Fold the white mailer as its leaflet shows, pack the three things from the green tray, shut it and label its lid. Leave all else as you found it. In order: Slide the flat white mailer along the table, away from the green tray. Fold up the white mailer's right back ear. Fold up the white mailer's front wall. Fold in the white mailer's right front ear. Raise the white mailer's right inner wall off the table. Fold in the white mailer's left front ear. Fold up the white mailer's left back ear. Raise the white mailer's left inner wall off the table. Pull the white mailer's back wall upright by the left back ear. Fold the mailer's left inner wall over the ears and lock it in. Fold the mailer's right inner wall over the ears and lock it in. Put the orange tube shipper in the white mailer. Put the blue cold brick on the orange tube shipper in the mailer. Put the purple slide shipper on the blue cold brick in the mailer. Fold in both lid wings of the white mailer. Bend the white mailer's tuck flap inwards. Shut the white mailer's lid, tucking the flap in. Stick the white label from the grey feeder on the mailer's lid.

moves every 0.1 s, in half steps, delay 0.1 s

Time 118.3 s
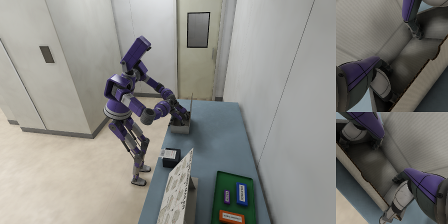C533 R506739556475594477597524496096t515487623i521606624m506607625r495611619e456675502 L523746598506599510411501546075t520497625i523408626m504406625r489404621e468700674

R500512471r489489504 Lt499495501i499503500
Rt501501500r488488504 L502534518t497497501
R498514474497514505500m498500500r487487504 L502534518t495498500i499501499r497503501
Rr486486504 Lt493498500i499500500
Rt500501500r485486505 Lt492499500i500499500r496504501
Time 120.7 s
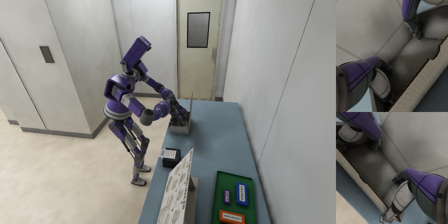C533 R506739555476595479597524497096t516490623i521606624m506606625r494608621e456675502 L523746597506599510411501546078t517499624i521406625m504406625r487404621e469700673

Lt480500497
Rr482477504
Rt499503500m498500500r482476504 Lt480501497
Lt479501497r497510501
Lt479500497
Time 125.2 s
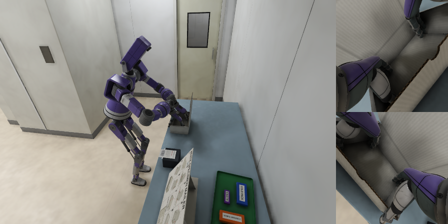C533 R505739553474594478597525496096t515490623i521606624m504606625r489606622e455675500 L523747597506599510411501546080t517501624i521405626m504406625r488405621e468700673

R501506475496510511500t497503500r485484503 Lt483496499
R504494479496506521500 Li500500499
R508484480498500527500
R508478482498496529500 Lr496511501
R510474479496492529500t499501500r485485502
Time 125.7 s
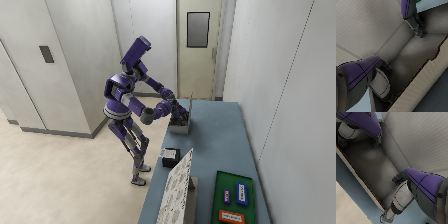C533 R505735553461589477591540503096t514491623i521606624m504606625r487605622e458672502 L523746597506599510411501546081t517502625i521406625m504406625r488406622e468700674

R511476475496490528500t499504502i500496501m500499500r488487502 Lt484495499
R511482475495492524500t500508502i500491501m500493500r498492500e518476508
R509490477493496516500t501506502m500489500r501489499
R510496481492500510500t501501500i500494500m500494500 Lr497510501
R509500486493500506500t501499500i500499500m500499500r496493501 Li501501500
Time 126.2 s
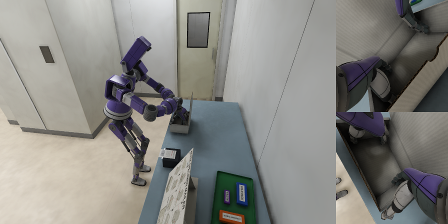C533 R506732551449581471581557515085t514497625i521596625m505597625r493604620e462668505 L523746598507599509411502546082t515502625i520405625m504406625r486406622e468700674

R511500485493500504500t501518501i500490501m499496500r495490501 Lt487494498
R511500485492502502500t502534499i499482501m499490500 Li501503501r498508500
R509498486492504502500t502537496i499480500m499488500 Lt488493499i501504501
R509500486t500486498i500508499m499500500r495490502
R510502488494506493500t502477498m498504500r494486503 Li501505501r499507500
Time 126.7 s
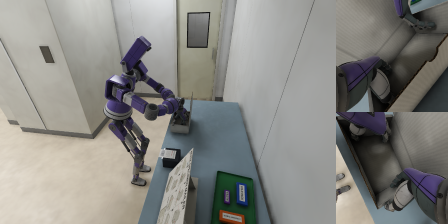C533 R507731550446578469578560517050t513519625i520578626m506591625r494606619e464668507 L523747598507599510411501545083t514502624i520403625m504406625r486407622e468700674

R510506488496508482500t502474498r493484503 Lt489492500r499506500
R505506487496510482500t500491499r492483503 Li502506501
R505504487495508489500t500501500m498502500r492483502 Lt490492500r499505500
Rt500505501r491482502 Lt490492500
R507500484r491482501 Li501507501r499505500
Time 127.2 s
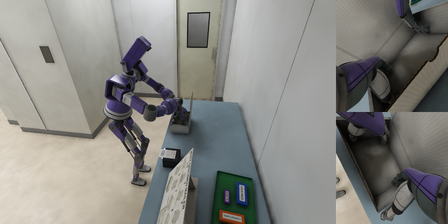C533 R508733551452583470583554517081t515498624i521594625m505593625r493600621e462669505 L523747598507599510411502545082t515502624i521404625m504406625r487407622e468700674

Rr491481501 Lt490491500r499504500
R507506484493514497500r491481501 Li501508501
R508516488493524497500r491481501 Li501508502r499504501
R510526488493526497500r490481501 Lt491490501i500509502r499504501
R507532486 Lr498504501
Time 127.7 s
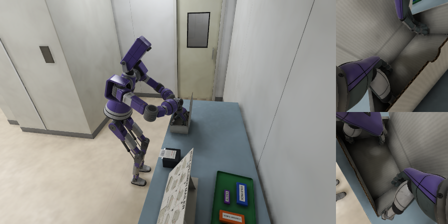C533 R508735552451583474584553512082t512496624i521594625m505594625r492595621e462670506 L523747598506599510411501545082t515502624i522404625m504406625r488406622e468700674

R502536483t504506501r490484501
R500534480t507509502r490487501 Lt492491500r498504500
R497532476t510513502r490490501
R495530477t512516503r490492501 Li499507500
R494532475t513519503r489493501 Li499506500r497505500
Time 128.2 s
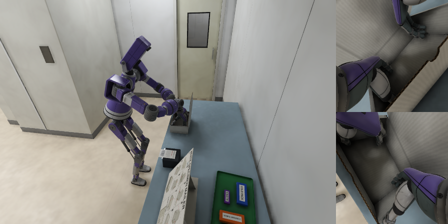C533 R510737553451583474584553511091t507488622i521594625m504594625r490588621e463671508 L523746598507599510411502545079t515500625i522407626m504406625r488405622e468700674

R494534475t515521503r489494501 Lt493492500
Rt516523503r489496501
Rt517526502r488497501
Rt519528502r488498502
Rt520530501r488499502 Lt494493500
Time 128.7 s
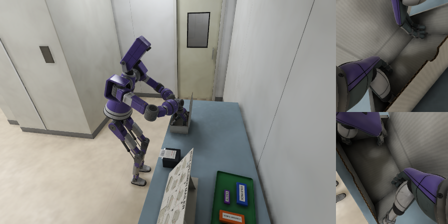C533 R510737553450583473584554511089t508490622i521594625m504594625r488589621e463671509 L523747598506599510411501546079t515500624i521406626m504406625r488405621e468700674

Rt521530501r487499502
Rt522530500r487500501 Li500505500
Rt522530500r486500501 Lt494494500
R499526484t523530499r486501501 L505528513i500503500
R500508502t524531499 L503522503i500501500
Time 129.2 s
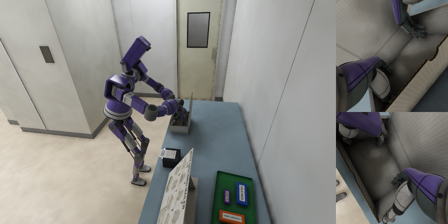C533 R509736553450582473583555511085t509494623i521594625m504594625r488592622e463671509 L523747599506599510411501546077t515500624i520409625m504406625r488404621e468700674

R503490514t524530499r486500500 L501508496t495495500r498506501
R504476518t524527498r488498499 L500488490i501499501r498506501
R498458511498512490500t498498501r493497499 L500460490i502499501
R489450505501512487500t487482502r497498499 L498432492t499498500i502497500
R480454500504516483500t485480501r501499500 L493414495t503503501r500501500
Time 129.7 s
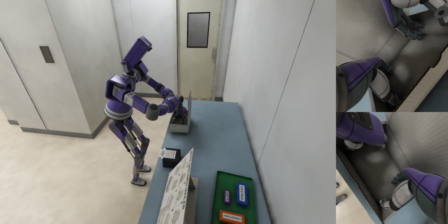C533 R508728557451584476586551505067t525512625i521594625m504594625r474593622e464669508 L523739596507599511411501545073t511495624i521408626m504406625r485410622e470699672

R478458501506520478500t490488500r503500500 L490404500t504505500i500498499r500499500e529470502
R478458501509522476500t495494500r505501500 L491400506r501497500e531464503
R478458501509520476500r508502500 L496408511t502503499i499499500r502496499
R478456501509518477500r508502500 L501416524500502502500r502496499
R480456500510514479500e479484470 L509422541498504502500
